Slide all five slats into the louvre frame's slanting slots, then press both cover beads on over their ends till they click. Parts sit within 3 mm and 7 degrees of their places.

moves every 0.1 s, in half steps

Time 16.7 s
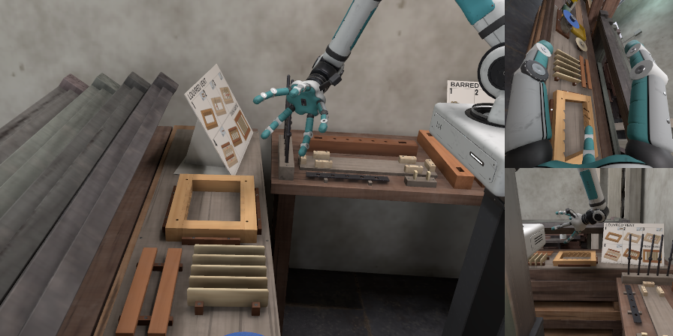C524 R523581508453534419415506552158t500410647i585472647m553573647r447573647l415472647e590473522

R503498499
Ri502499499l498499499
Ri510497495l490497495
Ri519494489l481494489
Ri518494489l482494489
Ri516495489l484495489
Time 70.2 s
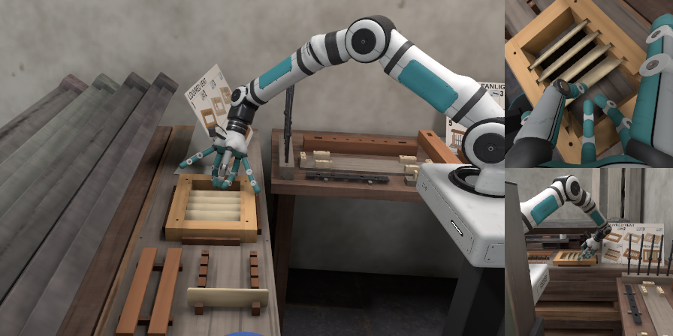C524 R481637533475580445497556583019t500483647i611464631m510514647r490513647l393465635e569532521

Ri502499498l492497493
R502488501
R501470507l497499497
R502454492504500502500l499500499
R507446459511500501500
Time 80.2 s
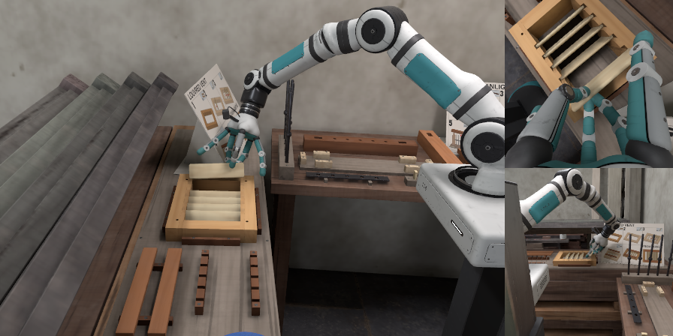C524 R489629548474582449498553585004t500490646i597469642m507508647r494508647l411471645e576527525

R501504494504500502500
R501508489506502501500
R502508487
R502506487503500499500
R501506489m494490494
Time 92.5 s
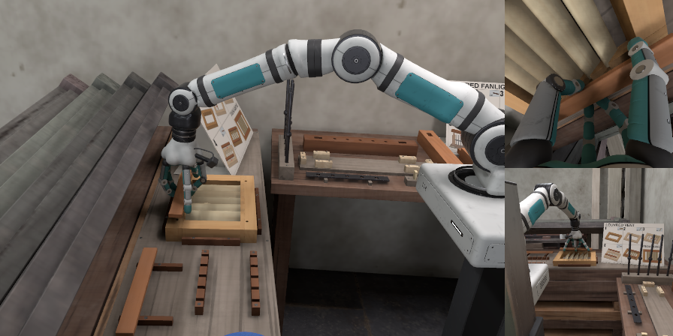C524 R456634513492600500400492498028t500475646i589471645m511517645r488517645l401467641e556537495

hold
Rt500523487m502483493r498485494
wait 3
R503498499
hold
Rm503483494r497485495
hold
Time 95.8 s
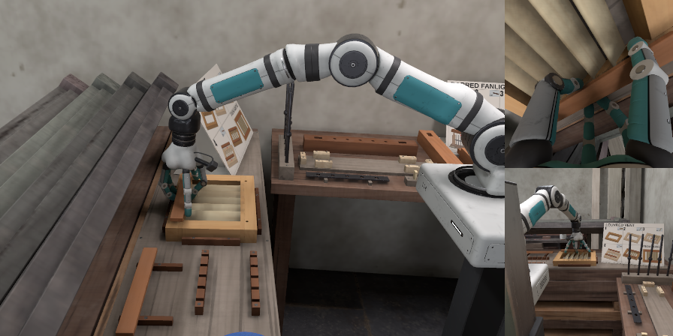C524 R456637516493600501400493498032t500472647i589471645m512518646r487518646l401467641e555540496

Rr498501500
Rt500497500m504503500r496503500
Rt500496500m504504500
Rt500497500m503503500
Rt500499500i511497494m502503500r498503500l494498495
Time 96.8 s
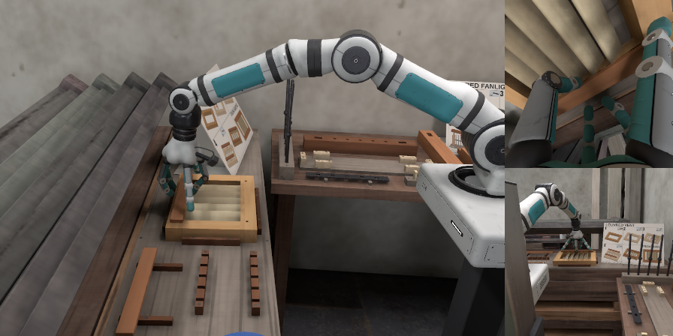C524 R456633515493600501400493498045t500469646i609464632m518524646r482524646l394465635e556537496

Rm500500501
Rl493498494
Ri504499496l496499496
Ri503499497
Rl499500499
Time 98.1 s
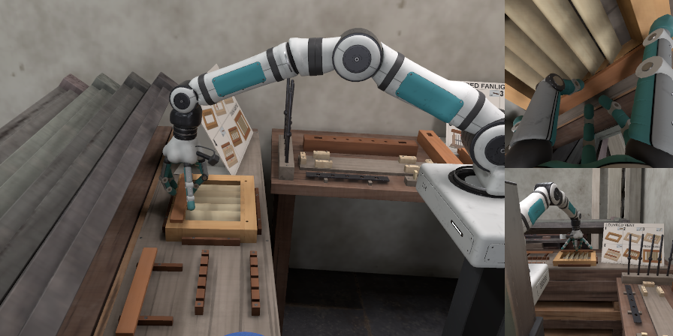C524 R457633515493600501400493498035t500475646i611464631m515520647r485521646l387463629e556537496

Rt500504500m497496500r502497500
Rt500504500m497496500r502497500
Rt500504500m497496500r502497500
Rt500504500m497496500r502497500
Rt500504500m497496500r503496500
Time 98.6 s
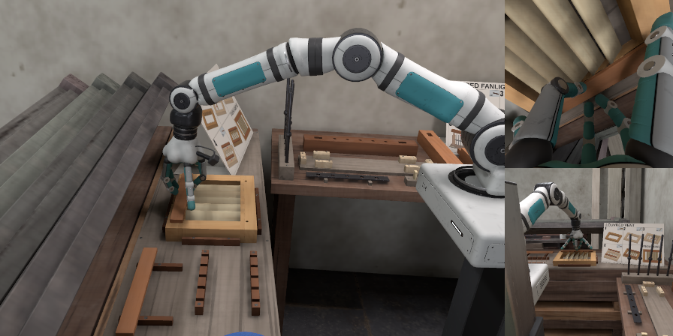C524 R457633515493600501400493498023t500481646i612464630m511515647r488517646l387463629e556537496

Rt500504500m497496500
Rt500504500m497496500r503496500
Rt500505500m497496500r503496500
Rt500505500m497496500r503496500
Rt500505500m497495500r503496500
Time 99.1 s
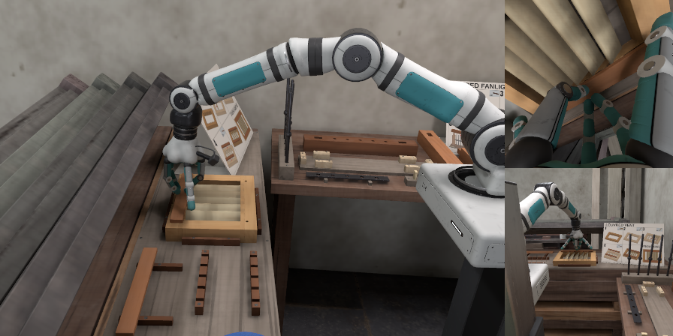C524 R457633515493600501400493498011t500487647i612464630m507510647r491512647l387463629e556537496

Rt500505500m496495500r503496500
Rt500505500m495494502r503496500
Rt500505500r504495499
R503502499t500505500r505494501
R503510499t500501499m496496498r505494501
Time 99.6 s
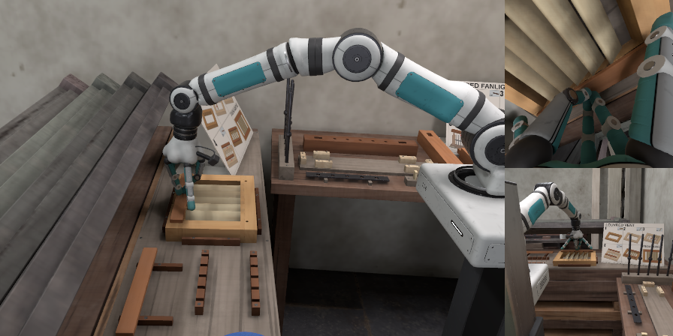C524 R457633515492600501400492498000t500493647i612464630m505505650r493507649l387463629e556537496

R503516499t500511494i499500500m490489493r508491493l503501502
R504522500t500507496i493502506m494494496r506495494l506502505
R504530500t500505498i494502505m494496497r505498495l506502505
R506534501m496497497r505498496l505502504
R506536501t500504497i501500499r505498497l505502504
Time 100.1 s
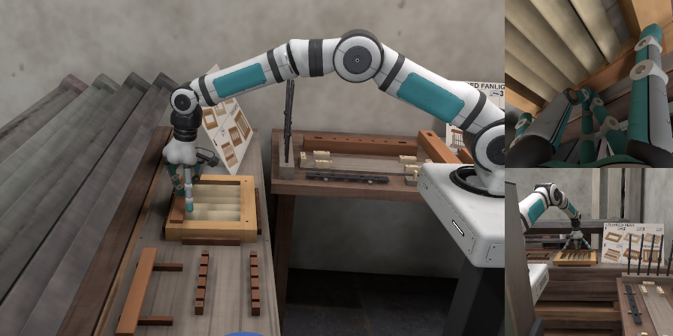C524 R456634515491600500400491498000t500493647i603467638m504503649r492505648l393465634e556537496

Rt500518488m487486490r512488489
Rt500530475m479475478r520478478l504501503
Rt500538466i501500499m475468468r524473470l505502504
Rt500537466i499500500m475469468r523475471l506502504
Ri499500501m475469469r523477472l507502504
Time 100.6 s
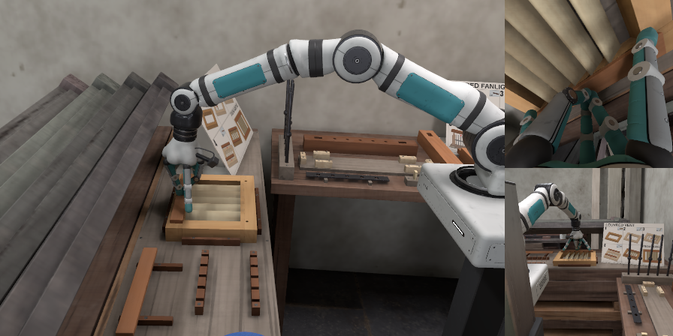C524 R456634515490600500400491498000t500494646i600468640m503501649r493501645l399468639e555538496

Rl507502504
Ri501499499l506502504
Ri501500499l505502503
R512524499502498496500t500532472i502499498m479474476r519480477l501500501
R518508495503498499500t500511488i505499497m490490489r507496491l492497495
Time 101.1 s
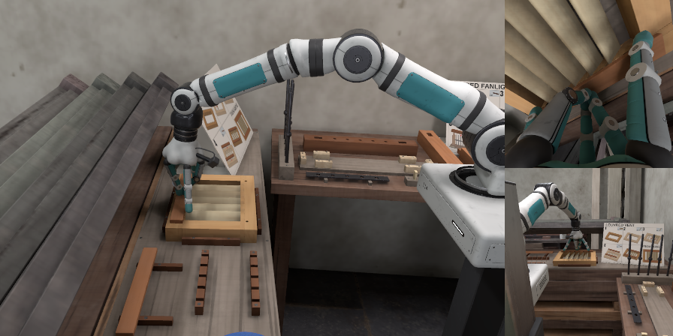C524 R456634515490600500401490497000t500494646i597468642m503502649r492501645l407470643e556537496

R522492482503500504500t500482500i511497492m508513497r491518501l487496492
R524476460501500507500t500476501i517495486m515522500r489521502l484495489
R516470436500500509500t500475503i513496489m515523499r488522503l488496491
R506482411499500506500m512518501r494514502l492497493
R497500396500500504500t500495500m506508499
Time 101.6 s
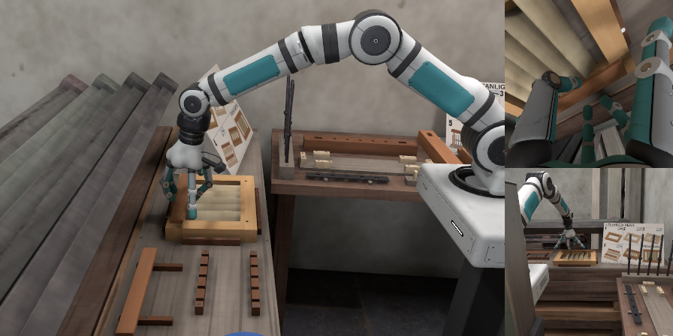C524 R459630499485599501401485497045t500468646i609465633m517524647r481523647l389464631e561526489

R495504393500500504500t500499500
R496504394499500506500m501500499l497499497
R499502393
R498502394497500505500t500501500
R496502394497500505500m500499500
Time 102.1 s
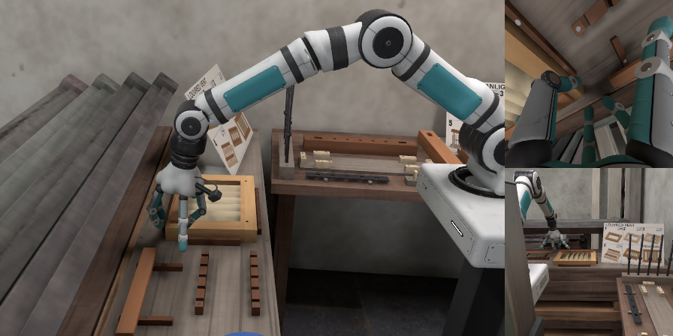C524 R457631470480598500402480498047t500469646i609465632m518525646r482525647l388464630e562525477

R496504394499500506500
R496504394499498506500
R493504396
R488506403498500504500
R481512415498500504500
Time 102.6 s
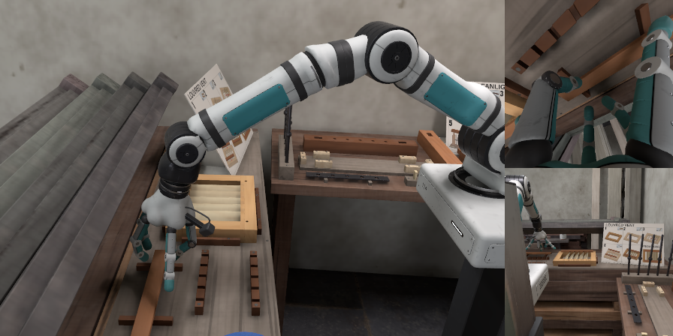C524 R454633442476597500403476497046t500469646i609465632m518524646r482525647l388464630e560529464

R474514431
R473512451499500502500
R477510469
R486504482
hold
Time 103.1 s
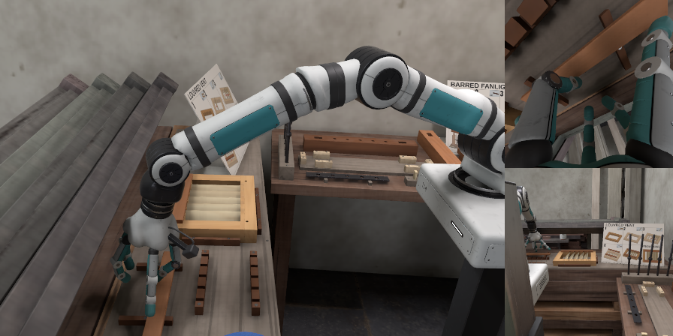C524 R448636431476597500403476497046t500469646i609465632m518524646r482525647l388464630e556539458

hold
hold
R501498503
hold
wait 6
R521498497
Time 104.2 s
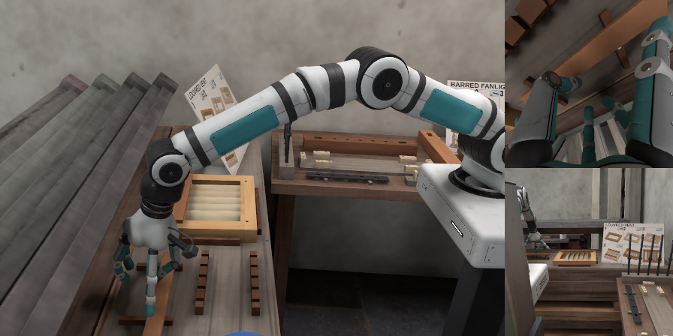C524 R448636431475597500403475497046t500469646i609465632m518524646r482525647l388464630e556540458

R541498493
R549496491
R546498492
R537498493
R524498496
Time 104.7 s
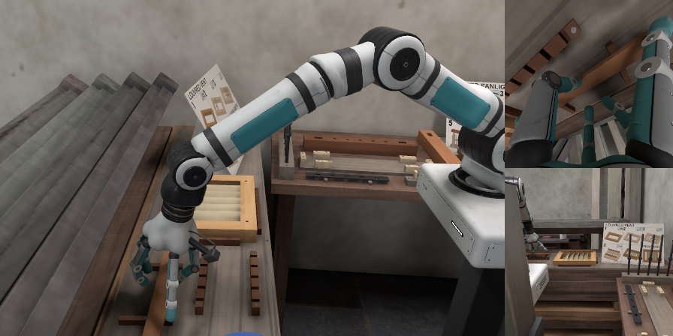C524 R459636429475597500403475497046t500469646i609465632m518524646r482525647l388464630e562530457

R513498500
hold
R502498501
hold
hold
hold
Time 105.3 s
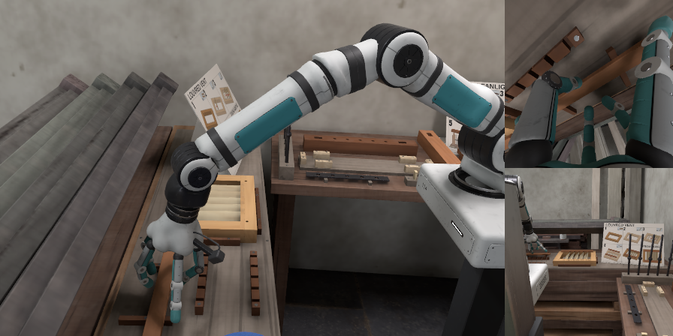C524 R460636429475597500403475497046t500469646i609465632m518524646r482525647l388464630e562529457

R496504503501500494500
R493512501499500488500
R493522501499500488500
R495526502500500491500
R497526501
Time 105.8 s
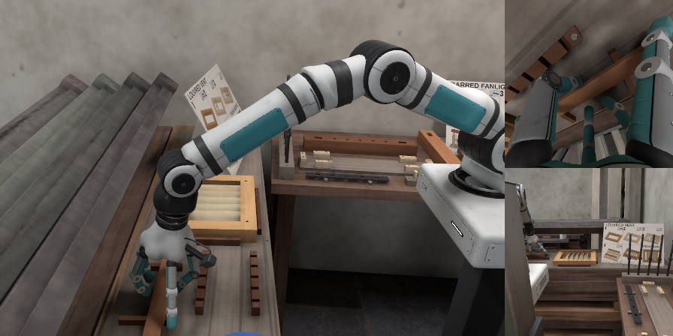C524 R458642428484599500401484497046t500469646i609465632m518524646r482525647l388464630e558536456

R499522502
R499510502
hold
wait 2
Rt500503500m498498500r502497500l499500499
Rt500505500m497497500r503496500
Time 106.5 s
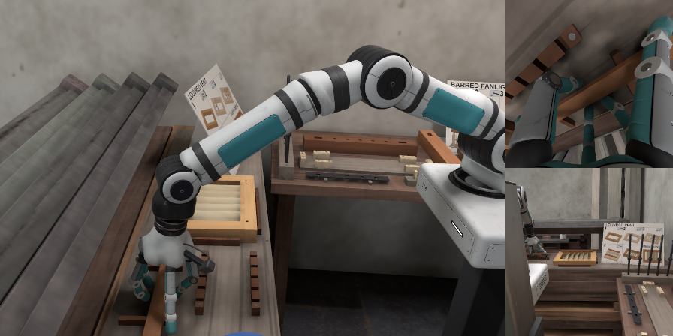C524 R458644428483599500401483497043t500471646i609465632m518524646r483524647l388464630e557539456

Rm497497500r503496500
Rt500505500m497496500r503495500
Rt500505500m497496500r503495500
Rt500499500m497496500r503495500
Rt500504498m498497499r503496498
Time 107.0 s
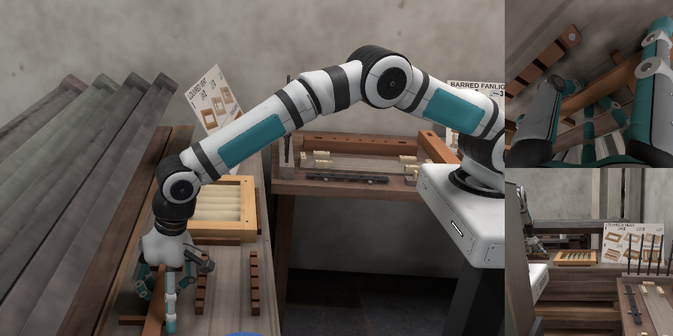C524 R458644428483599500401483497035t500474647i609465632m514520647r486520648l389464631e557539456

Rt500512494i501499499m495492495r506491494l501500500
Rt500521489i498500502m492487492r509487491l504501503
Rt500523488i495501504m491486491r509485491l506502505
R504490502t500522488i493502506l505502504
R505474503i494502505m494486493r506484492l503501502
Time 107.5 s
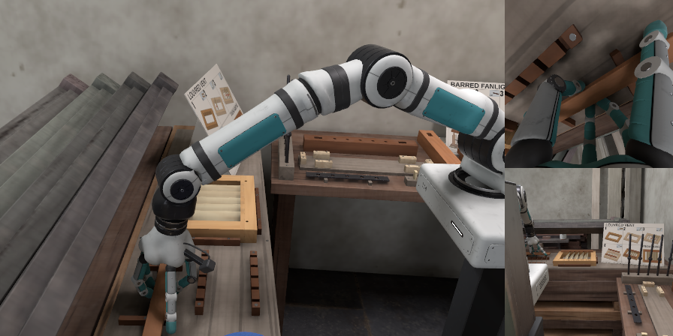C524 R458643429484599500401484497029t500476646i605466636m511519645r489519646l399467639e557538456

R518458504i494502504l502500501
R537446507m495485493r505484492
R553444515
R557448530i495502503m496485493l497499498
R551462554499500497500i494502504r505483492
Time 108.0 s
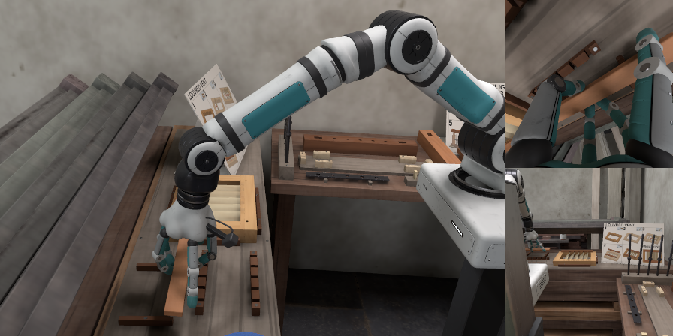C524 R469630433483599500401483497029t500476646i598468641m511518645r489518646l404468642e566523459

R544480579
R536494595500500496500i496501502m497484492r504483492
R533500601
R533500601502500496500
R535498602502500496500i498501501m498484493r503483492
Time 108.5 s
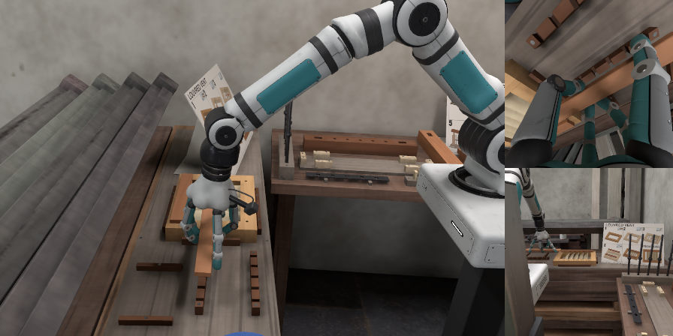C524 R479630458486599500401486497029t500476646i592470644m511518645r489518646l402468641e572513470

R535498602500500496500
R535500602500500496500
R535500602i498501501r502482492
R534500599502500496500
R534498599
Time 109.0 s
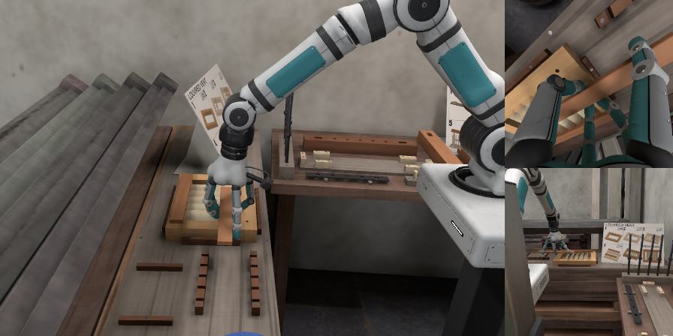C524 R487630482489599499401489497029t500476646i590471645m512518645r488518646l402468641e577508481

R535500602500500496500
R533500601i499500500m499484493r501482492
R535502597502502496500
R532506585
R526512564501500498500
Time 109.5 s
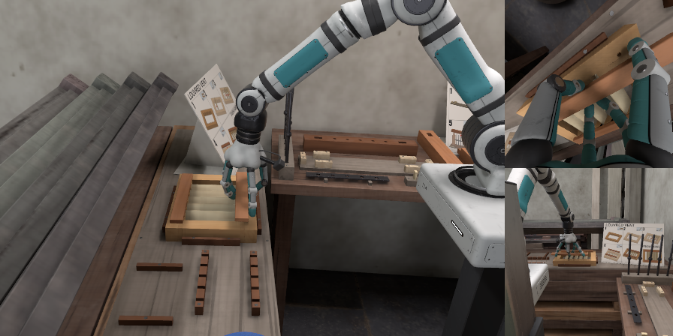C524 R496631510491600500400491498029t500476646i589471645m512518645r488518646l402468641e580506491

R521514544t500522487m500484493r501482492
R515512528
R509506513
Rm501484493r500483492
R502498501
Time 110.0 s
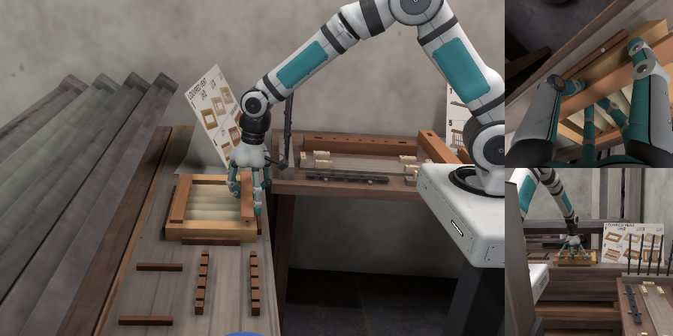C524 R499634515492600500400492497029t500475646i589471645m512517645r488517645l402468641e580507494

R502498501
Rm502484494r499483493
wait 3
Rt500523487m502485494r498483494
R501498498
hold
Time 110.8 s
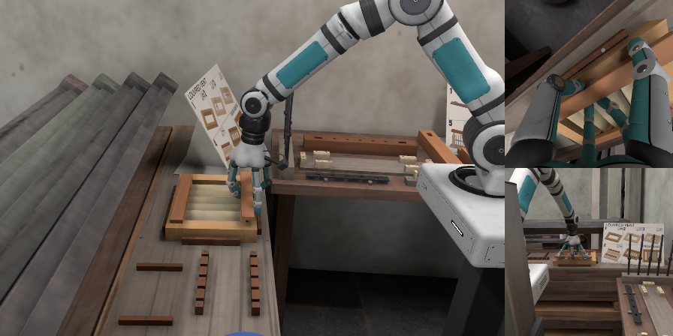C524 R499634515492600500400492497029t500475646i589471645m512517645r488517646l402468641e580507494

hold
Rm503485494r497483493
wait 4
Rt500524486m504485495r496483494
hold
hold
R503500508503500499500
